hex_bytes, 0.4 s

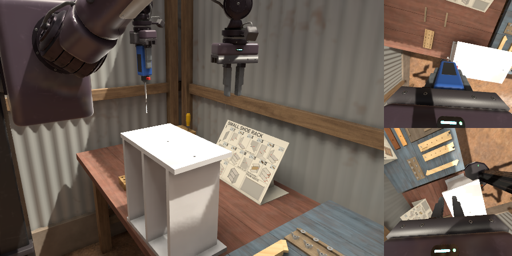R 108 139 741, 0 100 1, -94 0 -34, 20. L -176 106 1081, 2 100 2, 67 1 -75, 42. Base. Camera 711, 0 31 95, 100 -1 0

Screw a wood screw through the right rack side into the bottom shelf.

80B7F9804800800800D0B64DA9D8777FC7EE920B68800800800
